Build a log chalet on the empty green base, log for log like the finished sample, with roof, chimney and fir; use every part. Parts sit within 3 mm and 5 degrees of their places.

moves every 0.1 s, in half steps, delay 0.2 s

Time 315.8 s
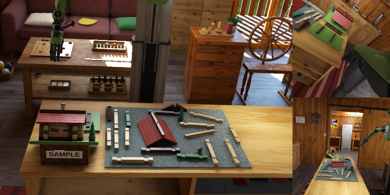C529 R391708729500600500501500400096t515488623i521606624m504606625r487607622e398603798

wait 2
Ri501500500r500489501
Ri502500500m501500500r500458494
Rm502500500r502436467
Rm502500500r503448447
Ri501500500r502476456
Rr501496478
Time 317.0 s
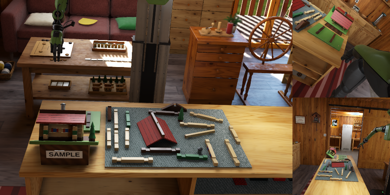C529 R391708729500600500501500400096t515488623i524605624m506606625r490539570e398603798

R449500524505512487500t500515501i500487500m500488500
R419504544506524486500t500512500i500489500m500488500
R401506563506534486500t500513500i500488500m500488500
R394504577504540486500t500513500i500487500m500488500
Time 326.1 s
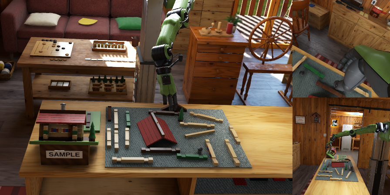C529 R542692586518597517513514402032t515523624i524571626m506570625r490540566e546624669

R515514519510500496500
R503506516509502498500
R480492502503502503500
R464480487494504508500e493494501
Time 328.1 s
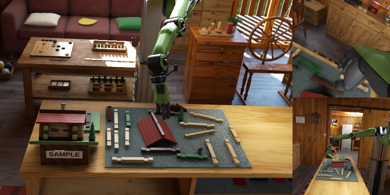C529 R537705586515597517510515402032t515523624i524571626m506570625r490540566e544635669

R499548499e500546500
R500546500e500546500
R500546500e500544500
R499546499e500546500
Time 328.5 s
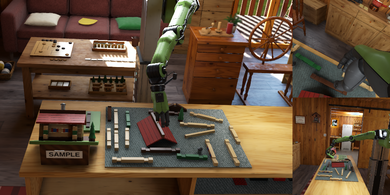C529 R537714586515597516510515402032t515523624i524571626m506570625r490540566e544645669

R499546499e500546500
R499546499e500546500
R501546499e500544500
R501538499e501544499
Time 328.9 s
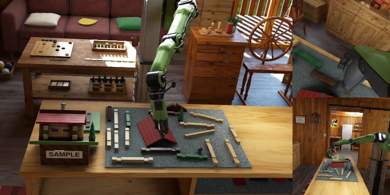C529 R537725586515597516510515402032t515523624i524571626m506570625r490540566e544655669

R500526500e501536499
R499514499e499518501
R500504500
hold
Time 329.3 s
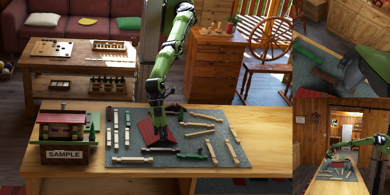C529 R537732586515597517510516402032t515523624i524571626m506570625r490540566e544664669

hold
hold
R497522503496500498500
R496540504492500497500
R497548506489500497500
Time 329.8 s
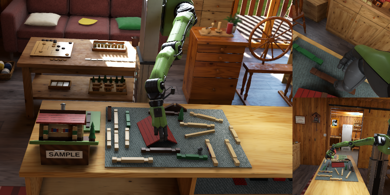C529 R537732586515597517510515402032t515523624i524571626m506570625r490540566e544665669

R500544503490500498500
R501528501
R500510500497500500500
hold
